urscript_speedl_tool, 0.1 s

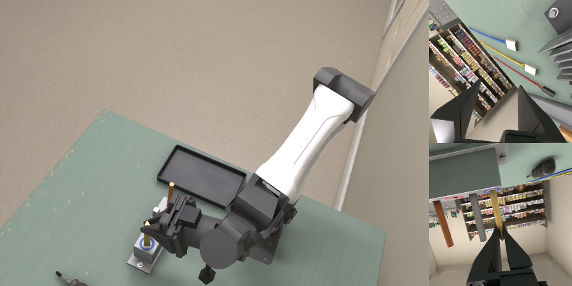R -18 721 361, -91 25 34, -35 2 -94, 11. L -180 729 -47, -69 50 53, -16 61 -78, 75. Camera 845, 11 78 62, 99 -15 0

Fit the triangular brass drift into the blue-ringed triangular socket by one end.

speedl(in_tool([0.004, 0.001, 0.001, -0.02, -0.05, -0.01]), a=5) # right
rq_move(253) # right
speedl(in_tool([0.000, 0.000, 0.000, 0.00, 0.00, 0.00]), a=5) # left
rq_move(0) # left
